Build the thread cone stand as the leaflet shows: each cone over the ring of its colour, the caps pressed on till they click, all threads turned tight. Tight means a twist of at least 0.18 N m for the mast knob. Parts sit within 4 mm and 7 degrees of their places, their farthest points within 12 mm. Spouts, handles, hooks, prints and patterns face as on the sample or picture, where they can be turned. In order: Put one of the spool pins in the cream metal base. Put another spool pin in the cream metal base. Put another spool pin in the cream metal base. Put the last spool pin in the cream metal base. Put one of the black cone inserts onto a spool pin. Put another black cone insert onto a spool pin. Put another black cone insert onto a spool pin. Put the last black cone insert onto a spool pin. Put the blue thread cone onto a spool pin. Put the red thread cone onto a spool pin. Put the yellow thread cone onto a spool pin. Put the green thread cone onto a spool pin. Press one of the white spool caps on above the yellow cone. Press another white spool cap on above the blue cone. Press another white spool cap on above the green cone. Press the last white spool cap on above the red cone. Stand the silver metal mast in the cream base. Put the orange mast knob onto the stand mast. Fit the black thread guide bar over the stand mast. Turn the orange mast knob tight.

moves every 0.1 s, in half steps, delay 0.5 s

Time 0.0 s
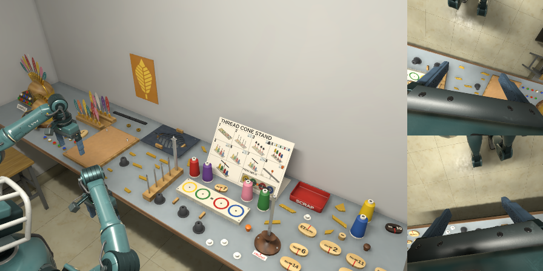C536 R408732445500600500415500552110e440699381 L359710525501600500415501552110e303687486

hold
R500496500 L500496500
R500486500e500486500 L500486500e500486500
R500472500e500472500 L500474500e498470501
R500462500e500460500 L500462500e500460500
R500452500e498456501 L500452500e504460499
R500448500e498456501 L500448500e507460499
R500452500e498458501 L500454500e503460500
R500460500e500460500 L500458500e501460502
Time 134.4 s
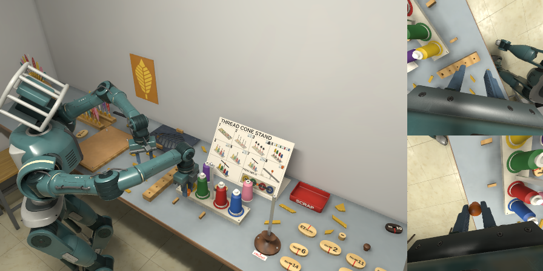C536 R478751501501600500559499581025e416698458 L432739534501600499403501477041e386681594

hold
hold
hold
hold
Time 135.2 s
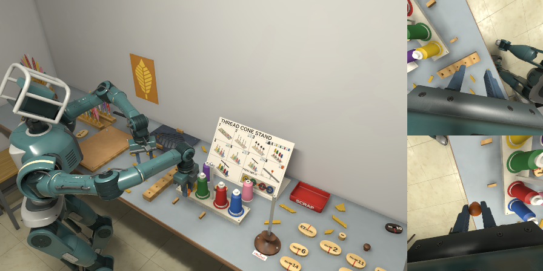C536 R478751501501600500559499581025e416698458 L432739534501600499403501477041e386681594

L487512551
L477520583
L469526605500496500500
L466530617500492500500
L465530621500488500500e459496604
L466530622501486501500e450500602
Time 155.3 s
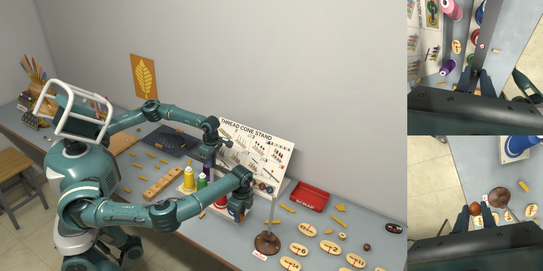C536 R529751466501600500558499581025e466698422 L504743536501600503441503419026e440694573

R482484550500476500500 L499462501
R473476577500460500500 L499458510
R465470597500446500500 L502466524
R459466608500438500500 L502476555
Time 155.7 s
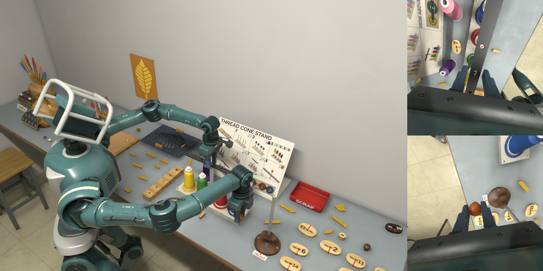C536 R529751466501600500558499581025e467698422 L504743536501600503441503419036e440694573

R461466610500434500500 L499482585
R461468610500432500500 L493494608500498500500
R459468608500432500500 L491504619
R461466607499434501500 L486516620500498500500
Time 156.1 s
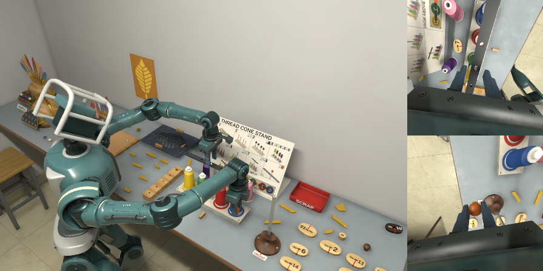C536 R524747478501600500538499592025e468696429 L504736537501600503441503419036e439691572

R461466607499434501500 L483524618
R459468608501436501500e484484591 L483530612500498500500e466510564
R462468602500442500500 L483532604500496500500
R470472580501456499500 L487528579
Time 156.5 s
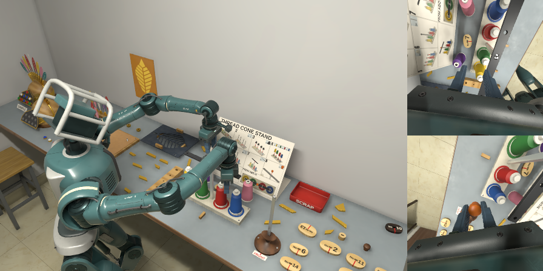C536 R515740501501600500489500599025e469693443 L503733556501600502442503419036e434690586

R478482557500470500500 L491522555
R492492528500486500500 L498512525
R497498509 L499504507
L500500500
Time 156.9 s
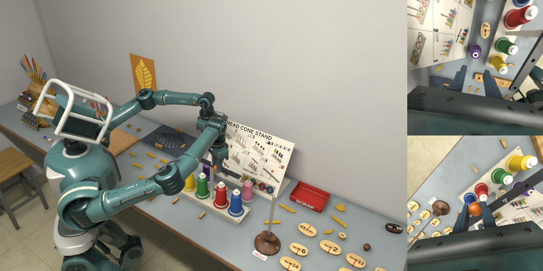C536 R506733524500600500445500583025e466690463 L500739581502600502443503418036e427693601

hold
R500500500
hold
R499500501
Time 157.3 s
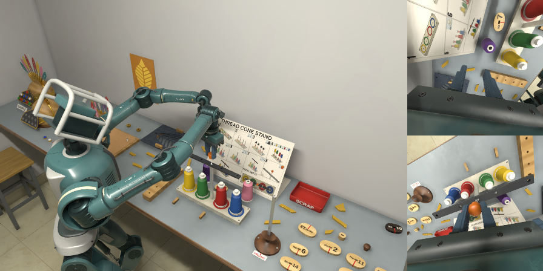C536 R502729535500600500430500571025e463690471 L498743591502600502444503417036e424695605

hold
hold
hold
R501512504
R502524507501498499500
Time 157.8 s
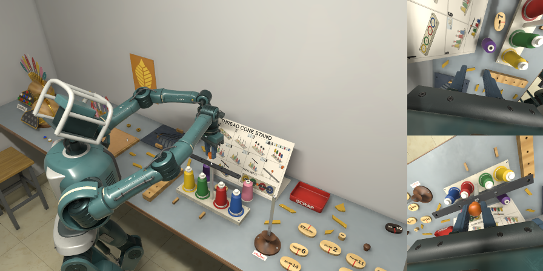C536 R502729534500600500430500572025e463690471 L498743591501600502444503417036e424695605

R503528508
R504526507
R503518506
R500512503
R500510500
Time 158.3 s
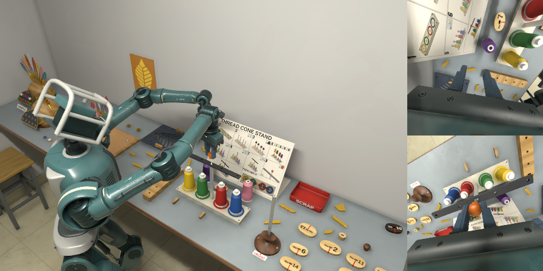C536 R502731535501600500430500572025e464691471 L498743590501600502444503417036e424695605

R500514500
R500514500
R500516500
hold
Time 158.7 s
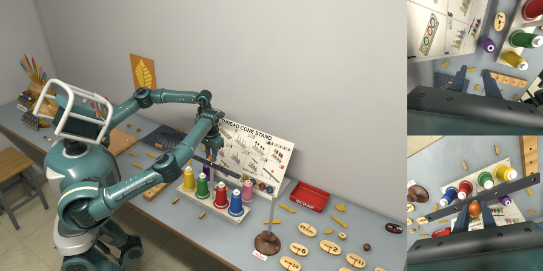C536 R503736537501600501430500571025e464693472 L498743591501600502444503417036e424695605

hold
hold
R500506500
R500496500
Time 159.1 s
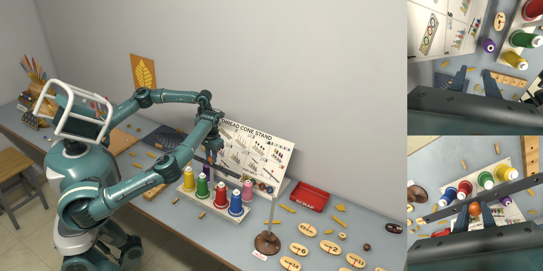C536 R502737536502600501430500571025e465693471 L498742590502600502444503417036e425695605

R501494501501500501500
hold
R500500500
R500508500
R500514500
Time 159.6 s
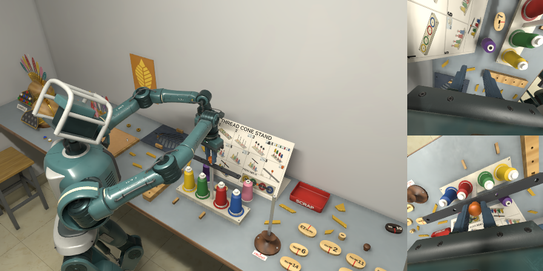C536 R502737536501600501430500571025e465693471 L498743590501600502444503417036e424695605

R500514500
R500516500
hold
hold
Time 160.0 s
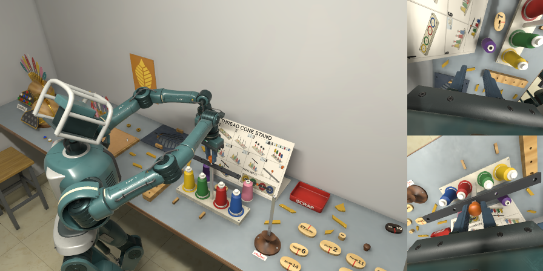C536 R503737537501600502430499571025e465693471 L498743591501600502444503417036e424695605

R501504501
R500496500
R499494499
hold
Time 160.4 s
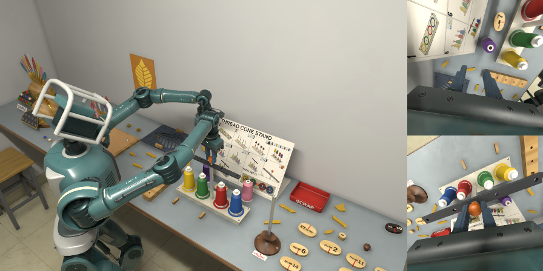C536 R502737537501600502430500571025e465693471 L498742590502600502444503417036e424695605

R499500499
R500508500
R500514500
R500514500
R500516500
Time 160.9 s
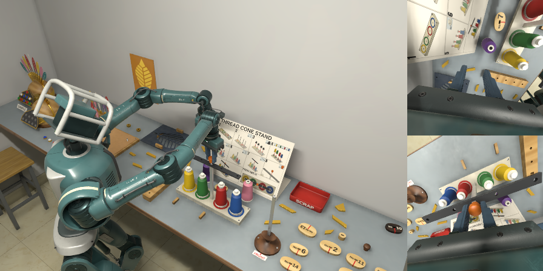C536 R502737536501600502430499571025e465693471 L498743591501600502444503417036e424695605

hold
hold
R501498499
R501480499499500501500
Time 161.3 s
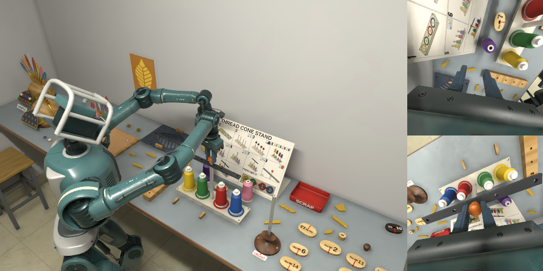C536 R502737536501600502430500571025e465693470 L498742590502600502444503417036e424695605

R501460499
R497456497
R497472497
R501490499499500501500
hold
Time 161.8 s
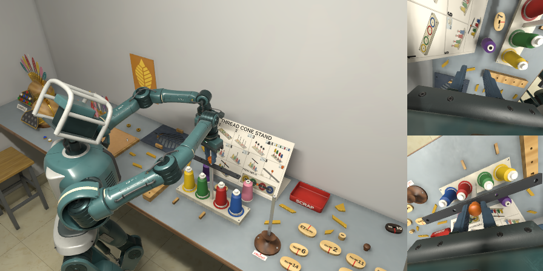C536 R502737536501600501430500571025e465693471 L498743590501600502444503417036e424695605

hold
R499524499501500499500
R500546497
R503542497501500499500
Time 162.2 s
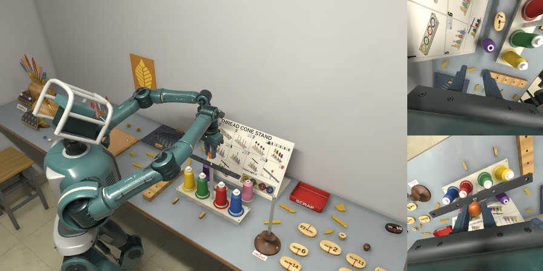C536 R502730536501600501430500571025e463690472 L498743590501600502444503417036e424695605

R500524500
R499516501
R500514500
hold
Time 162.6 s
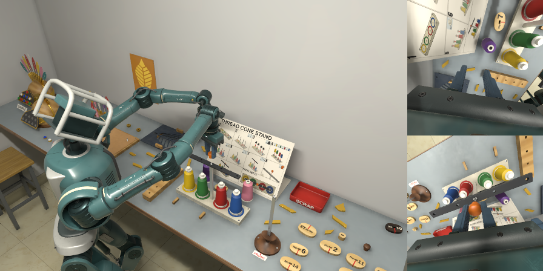C536 R502733535501600501430500571025e465692470 L498743591502600502444503417036e424695605

hold
R501504501
R501496501
R501494501
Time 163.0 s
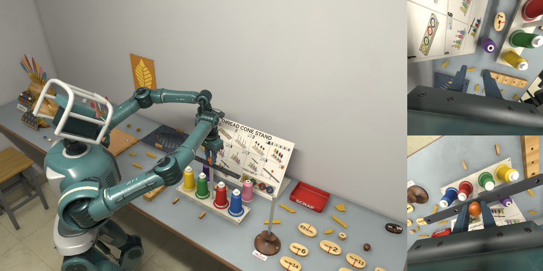C536 R502737535502600502430500571025e466693469 L498742590502600502444503417036e424695605

R501494501
R501502501
R501508501
R500514500
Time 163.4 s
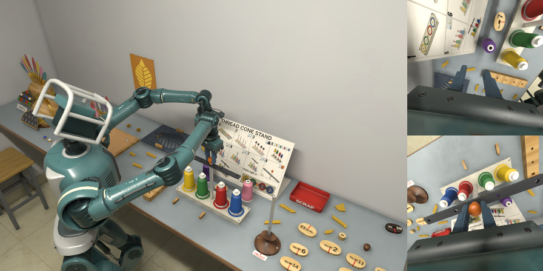C536 R502737535501600502430500571025e465693469 L498743590501600502444503417036e424695605

R501514499
hold
R500506500
hold
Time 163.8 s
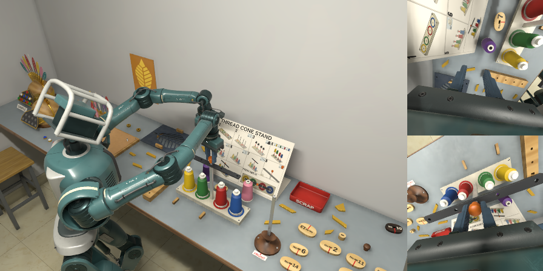C536 R503737536501600501430500571025e465694470 L498743591501600502444503417036e424695605

hold
hold
R501506501500550500500
R501506501501598501500e496490501
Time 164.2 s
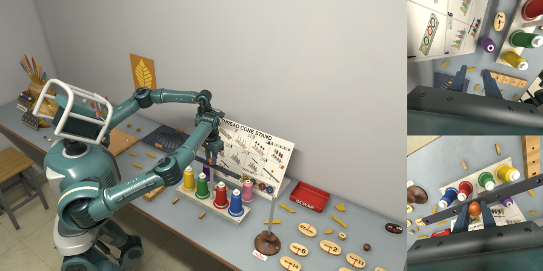C536 R503738536501600502430500571025e466694469 L498743590502600502444503417036e424695605

R500506500501618501500
R500506500503622500500
R501506501503622500500
R501506501503622500500
R501506501503622500500
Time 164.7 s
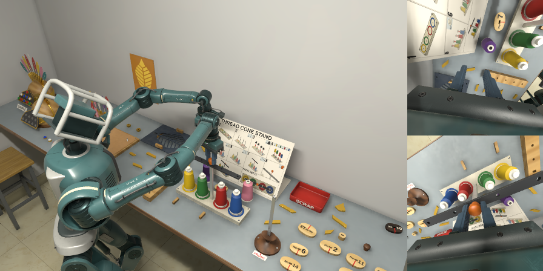C536 R502738536501600501449499586025e465693470 L498743590502600502444503417036e425695605

R501506501503622500500
R503506503503622500500
R503506503504622499500
R503506503503620497500e496486496
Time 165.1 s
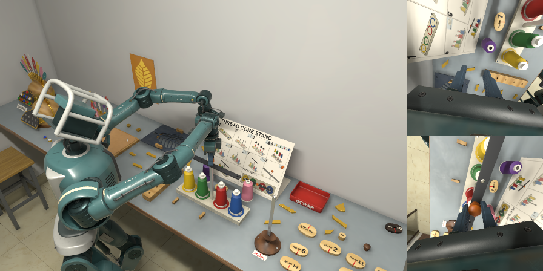C536 R502739535501600501533499594025e465691470 L498743590502600502444503417036e425695605

R503506500501620499500
R503506500501622499500
R503506500501622499500
R503506500501622499500
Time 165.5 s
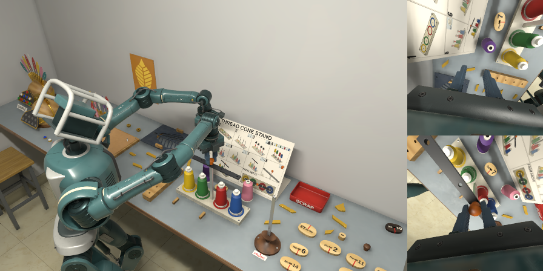C536 R502739535500600501594500533025e464690470 L498743590502600502444503417036e424695605

R503506500501622499500
R501504501500622500500e490486507
R501504501501622501500
R501504501501622501500
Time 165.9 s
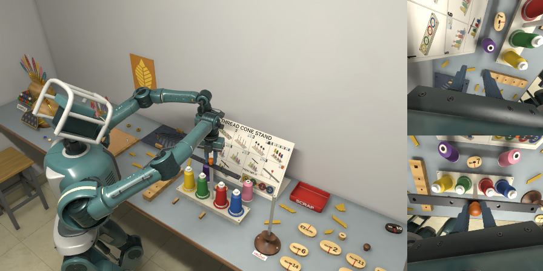C536 R502739536500600502586500448025e463688470 L498743590502600502444503417036e424694605

R500504500503620500500
R500504500503622500500
R501504501503622500500
R503504503503622500500e489486509
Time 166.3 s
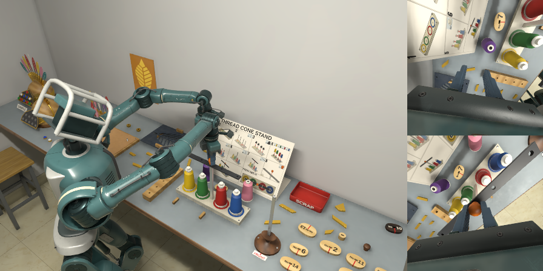C536 R503739536501600502514501401025e462685471 L498743590501600502444503417036e424695605

R503504503503622500500
R501504501503622500500
R501504501503614500500
R501504501501572499500
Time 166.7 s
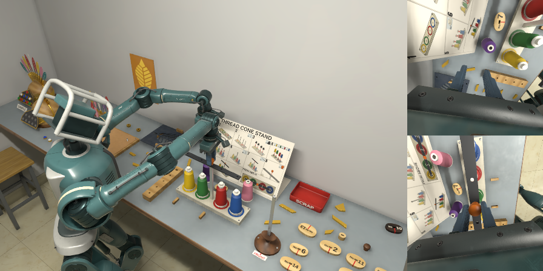C536 R502739535501600501432501427025e460683472 L498743590502600502444503417036e424694605

R501504501500528497500
hold
hold
R501502501500500497511
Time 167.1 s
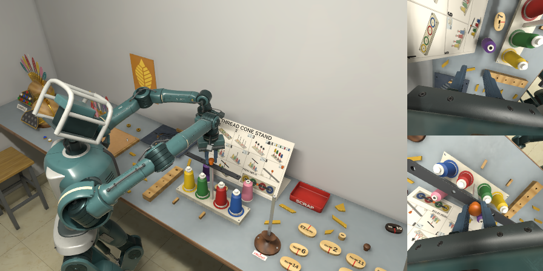C536 R502739535500600501400500506025e458681473 L498743590501600502444503417036e424695605

R501502501499492499500
R501500501499450499500
R500500500499406499500
R501500499499384499500
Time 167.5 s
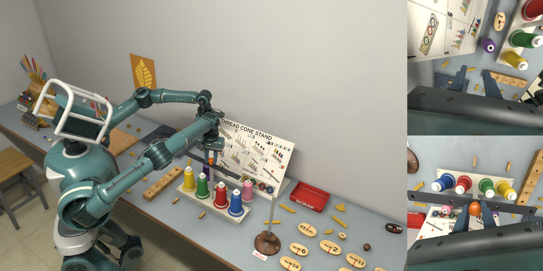C536 R502739535501600501404500527025e458680474 L498743590502600502444503417036e424695605

R500500500499378499500
R500500500499378499500
R500500500499378499500
R500502500497378500500e504508499
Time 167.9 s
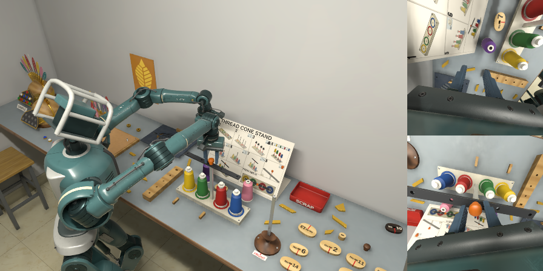C536 R503739536501600501400501493036e459681473 L498743591501600502444503417036e424695605

R500500500497378500500
R500500500499378499500
R500500500499378499500
R500502500499378499500
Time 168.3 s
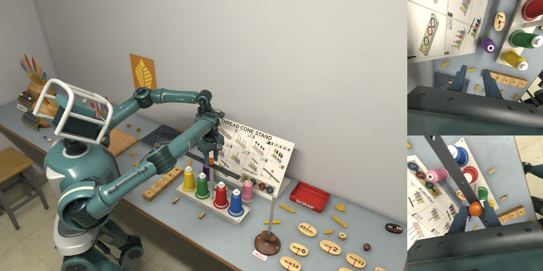C536 R502739536501600502435502424036e461684471 L498743590501600502444503417036e424695605

R500500500499380499500
R500500500499380499500
R500500500499378499500
R500502500497378500500
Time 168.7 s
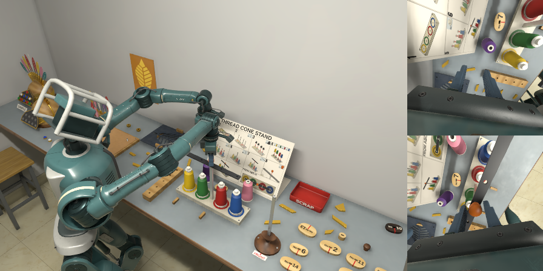C536 R503739536501600502519501402036e462686470 L498743591501600502444503417036e424694605

R500502500497380500500
R500500500499380499500
R500500500499378499500e501502499
R500500500499378499500
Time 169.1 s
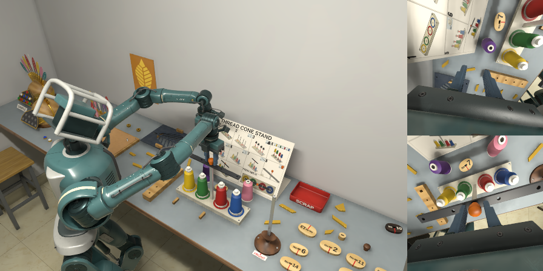C536 R502739536501600502588500453036e464689469 L498743591501600502444503417036e424694605

R500500500499378499500
R500502500497380500500
R500500500497380500500
R500500500499378499500
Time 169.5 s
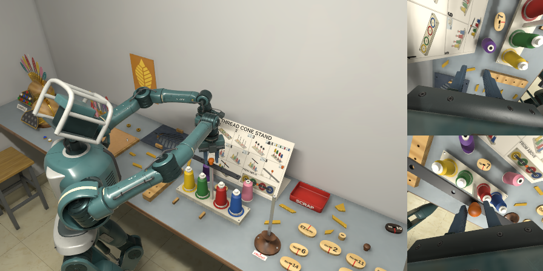C536 R503739536501600502592498540036e464691469 L498743591501600502444503417036e424694605

R500500500499378499500
R500500500497380500500
R500500500497388500464
R499500501499428499500
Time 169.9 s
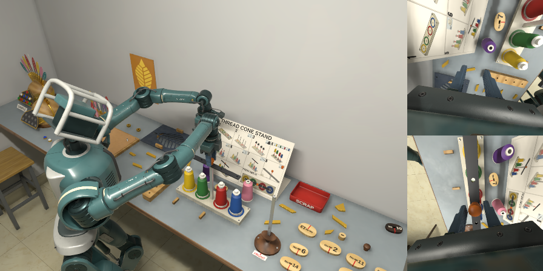C536 R503739536501600501527498596036e465692469 L498743590501600502444503417036e424694605

hold
R500500500500496500500
hold
hold
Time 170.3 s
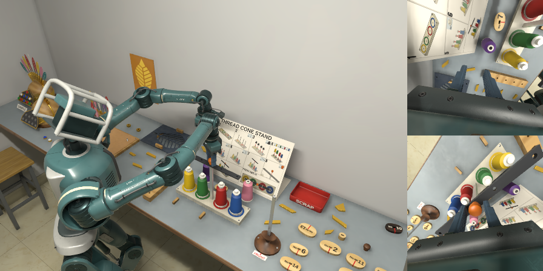C536 R503739535501600501442499581036e466694469 L498743590501600502444503417036e424694605

R500500500500550500500
R500500500500600500500
R500500500503620500500e497488500
R500500500503620500500
